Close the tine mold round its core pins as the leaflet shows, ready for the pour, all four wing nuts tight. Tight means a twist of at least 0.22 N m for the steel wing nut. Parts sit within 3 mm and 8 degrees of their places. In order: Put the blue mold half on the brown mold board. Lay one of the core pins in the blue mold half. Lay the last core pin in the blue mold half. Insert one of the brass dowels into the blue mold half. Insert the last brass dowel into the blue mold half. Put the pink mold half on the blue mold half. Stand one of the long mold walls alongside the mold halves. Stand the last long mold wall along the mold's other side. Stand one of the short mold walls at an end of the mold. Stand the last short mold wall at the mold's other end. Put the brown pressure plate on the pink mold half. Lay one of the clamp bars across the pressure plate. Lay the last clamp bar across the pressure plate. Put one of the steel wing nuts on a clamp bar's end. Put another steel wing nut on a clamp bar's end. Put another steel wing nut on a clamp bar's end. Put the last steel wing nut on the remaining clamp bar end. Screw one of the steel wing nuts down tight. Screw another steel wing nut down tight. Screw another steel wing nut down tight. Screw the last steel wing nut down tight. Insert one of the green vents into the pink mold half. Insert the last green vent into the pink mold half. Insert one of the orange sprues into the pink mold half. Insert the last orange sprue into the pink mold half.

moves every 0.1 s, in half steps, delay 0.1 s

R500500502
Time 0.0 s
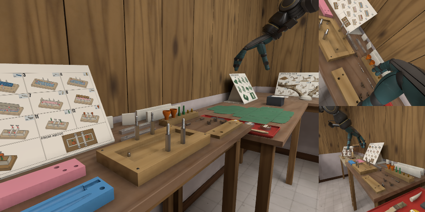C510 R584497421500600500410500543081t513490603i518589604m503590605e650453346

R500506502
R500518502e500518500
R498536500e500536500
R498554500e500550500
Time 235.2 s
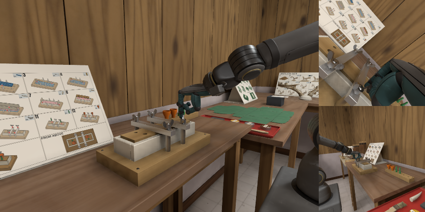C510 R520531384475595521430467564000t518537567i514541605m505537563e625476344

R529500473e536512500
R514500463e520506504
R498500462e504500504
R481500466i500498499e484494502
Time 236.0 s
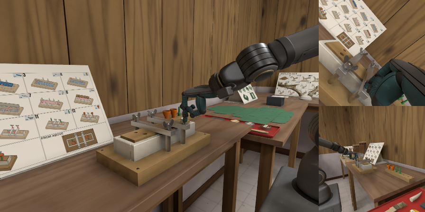C510 R519532376476595522430467564000t518537567i515539604m505537563e627476344

R474500534
R492500541
R506500543i499505502
R522500538
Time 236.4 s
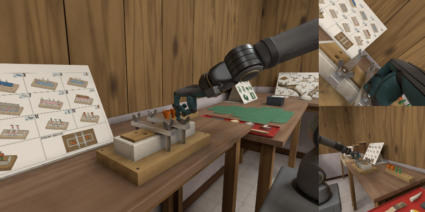C510 R515532381476595522430468564000t518537567i515536603m505537563e622474346

R535500528i499505502
R541500510i499504501
R541500494
R532500479
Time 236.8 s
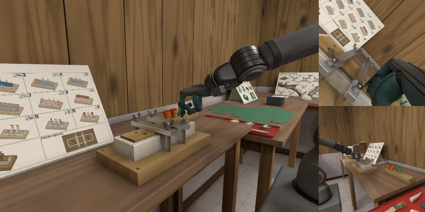C510 R521532384475594522430467564000t518537567i514542605m505537563e626476344

R523502468e530510501
R506500460e512504505
R490500461i500499500e495496508
R471500471e473490505
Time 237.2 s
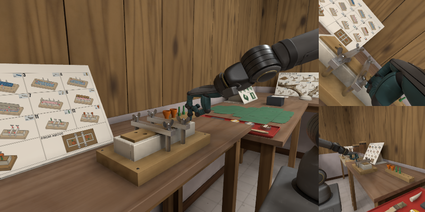C510 R524532379476594522430467564000t518537567i514541605m505537563e631478344

R462500482
R458500500
R460500514
R469500531
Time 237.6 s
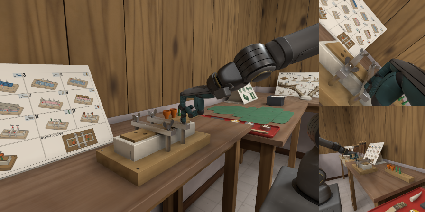C510 R518532376476595522430467564000t518537567i515539604m505537563e626476345

R482500540
R499500544i499504501
R516502542i499505502
R531500531
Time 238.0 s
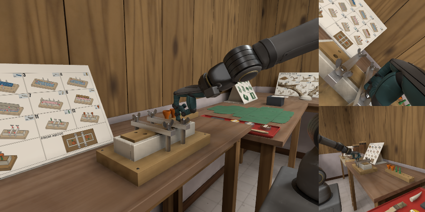C510 R516532382476595522430467564000t518537567i515537604m505537563e621474346

R538502518i499505502
R540500500
R538500486
R527500473
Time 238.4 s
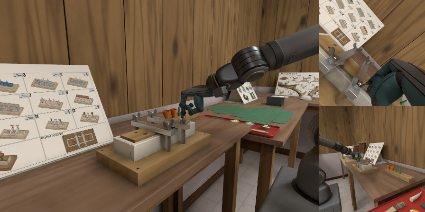C510 R522532384475594522430467564000t518537567i514545606m505537563e627476345

R514500463
R496500461
R480500464i500497499
R466500474i500496499
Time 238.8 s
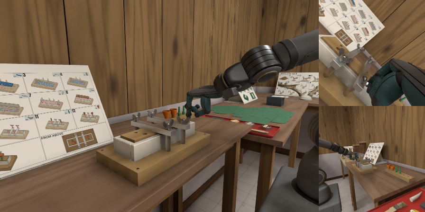C510 R524532378476594522430467564000t518537567i514546606m505537563e631478343

R459502486i501495498
R458502502i500496498
R462502516i500498499
R473502527i499502501
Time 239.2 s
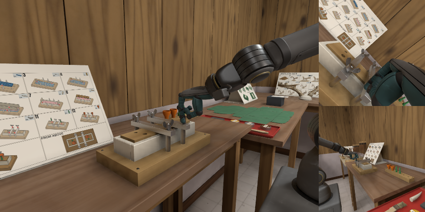C510 R517533376476595522430467564000t518537567i515536603m505537563e625476344

R483502530
R493502531
R499500532i499506503
R507500531i498508503
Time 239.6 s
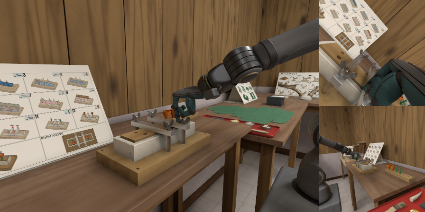C510 R514533380476595522430467563000t518537567i516532601m505537563e621474346

R511500529i498508503
R513500526i498511504
R515500526i498511504
Ri497512504
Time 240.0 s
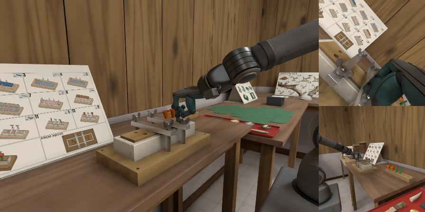C510 R515533381475594521430467563000t518536568i516533602m505537563e621474346

R514500522i497513504
Ri497513504
Ri497514504
Ri497515504
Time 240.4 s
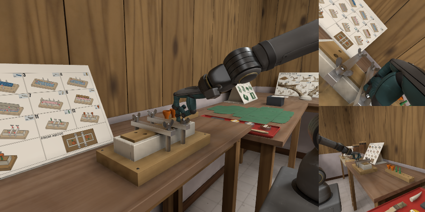C510 R515533381475594521430467563000t518536568i516534602m505537563e622475345

hold
R507500513i496516505
R504498504i496517505
R502496496
R501492490i496517504
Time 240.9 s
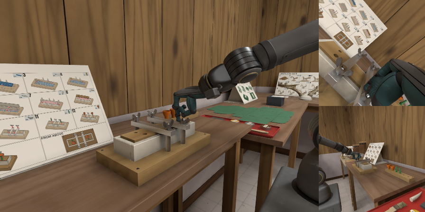C510 R515533381475594521430467563000t518537568i515536603m505537563e622475345

R499472492
R499450494i497511502
R497426486i497509501
R493420471i500496499
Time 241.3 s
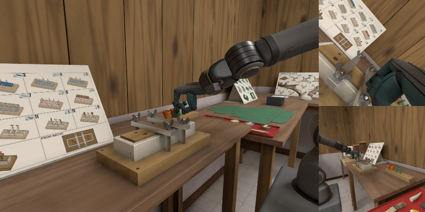C510 R515529380476594522430467564000t518537567i513549607m505537563e623475346

R487442450i501492498
R479476433i501492498
R475524431i501496499
R474558441
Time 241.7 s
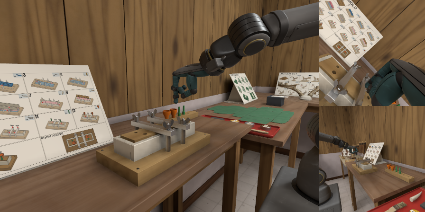C510 R513518372476594522430467564000t518537567i514541605m505537563e623475346

R482572464
R492566483
R498542496
R500520500
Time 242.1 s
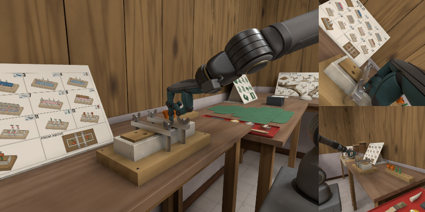C510 R510529364476594522430467564000t518537567i515540605m505537563e617473347

hold
hold
hold
R494500501
R484500500
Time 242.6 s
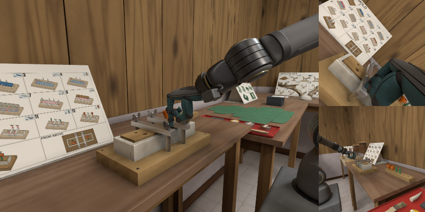C510 R510531363476595522430467564000t518537567i515540605m505537563e616473347

R473500505
R467500513
R471500525
R480500536
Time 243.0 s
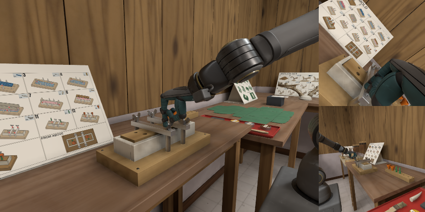C510 R505532364476595522430468564000t518537567i515538604m505537563e612473349

R496500542
R510500543i499504501
R527500535i499505502
R538500524
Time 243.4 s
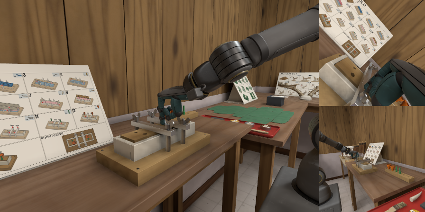C510 R505532370476595522430467564000t518537567i515538604m505537563e611472350

R544500506i499504501
R541500492i499502501
R531498475
R518498466
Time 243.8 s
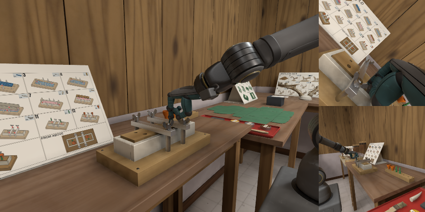C510 R511532371475594522430467564000t518537567i514543606m505537563e618474346

R500498460i500499500
R484500462
R469500473
R459500486i500496499
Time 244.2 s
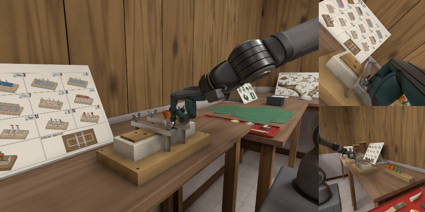C510 R512532365476594522430467564000t518537567i514545606m505537563e619474345

R456500501i500496499
R460500518i500496499
R472500533
R488500541
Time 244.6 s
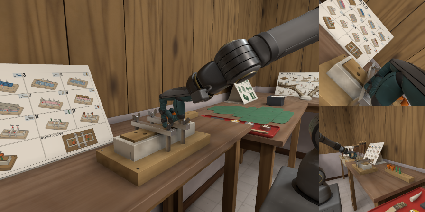C510 R505532365476595522430468564000t518537567i515536603m505537563e611473349

R504500543
R518500540i499505502
R533500530
R542500518i499505502
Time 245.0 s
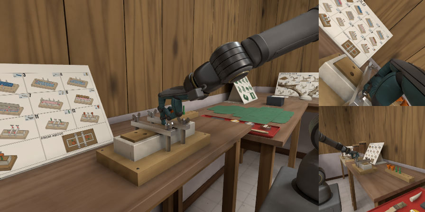C510 R505532371476595522430467564000t518537567i515537603m505537563e611473349

R542500498i499504501
R536500482
R523500468
R510500461i500499500e508500503
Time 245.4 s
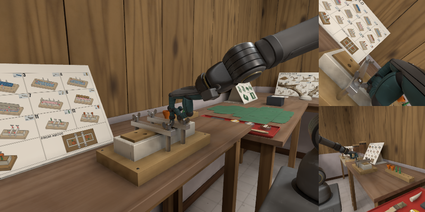C510 R512532370476594522430467564000t518537567i514543605m505537563e618474345

R492500461
R477500467
R464500480i500497499
R458500496
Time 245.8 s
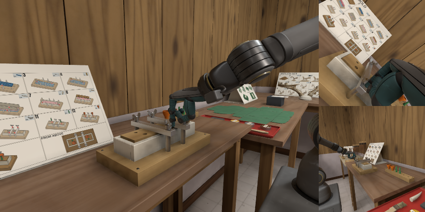C510 R511532364476595522430467564000t518537567i514543605m505537563e618474346

R459500512i500498499
R465500527
R480500538i499502501
R495500544i499504502
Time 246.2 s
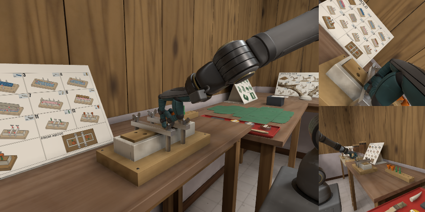C510 R504532365476595522430468564000t518537567i515536603m505537563e610472350

R514500544i499506502
R526500537i499505502
R538500522
R544500506i499504501
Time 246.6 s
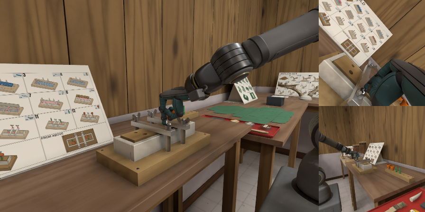C510 R506532372476595522430467564000t518537567i515539604m505537563e612473349

R539500488
R531500475
R516500463i499501500
R500500460
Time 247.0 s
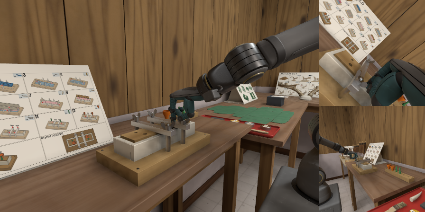C510 R512532369475594522430467564000t518537567i514542605m505537563e619474345

R484500464
R469500473
R459500488i500501500
R456500501
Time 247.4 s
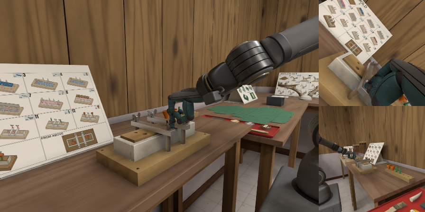C510 R510532363476595522430467564000t518537567i514540604m505537563e617473346

R462502516i499502501
R471502527
R482502534i499503501
R492500535i499505502
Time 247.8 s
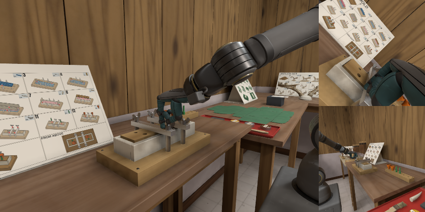C510 R504533365476595522430467564000t518537567i515537603m505537563e609472350

R502500534
R511500531
R515500530
R517500526
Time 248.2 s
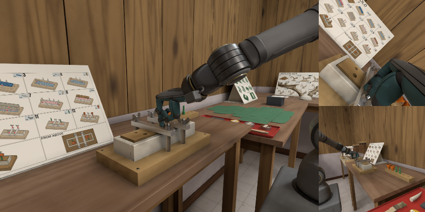C510 R503533369475595521430467563000t518537567i515535603m505537563e609472350

R520500524i498508503
R520500522i498509503
R520500520i498509503
Ri497510503
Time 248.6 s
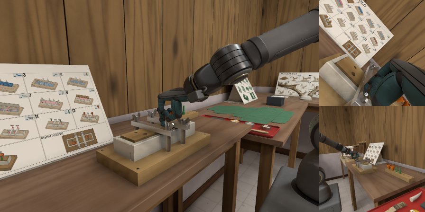C510 R504533370475594521429467563000t518537567i515537604m505537563e612473349

Ri497510503
hold
hold
R506500517
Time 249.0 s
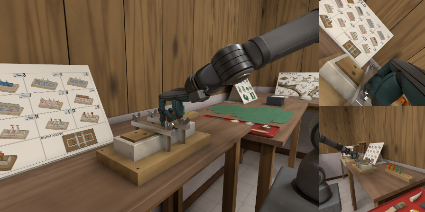C510 R505533370475594521429467563000t518537567i515539604m505537563e613473348

R499498510i497509502
R496496502
R495492493i497510503
R495476491i497510502
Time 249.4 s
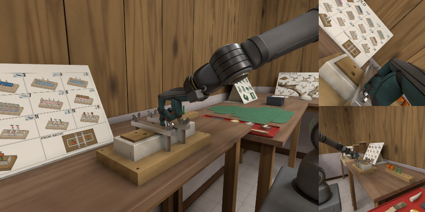C510 R504532370476595522430467564000t518537567i514541605m505537563e611472349

R496456496i497506501
R495438506i499500500
R490432519i501492498
R474442540
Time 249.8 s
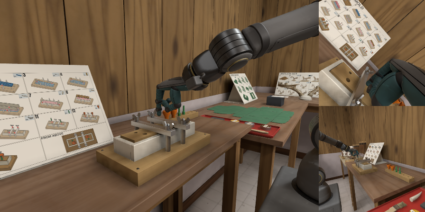C510 R504525369476595522430467564000t518537567i513548607m505537563e612472349

R456460556
R443484565
R437504564i500499500
R444536557
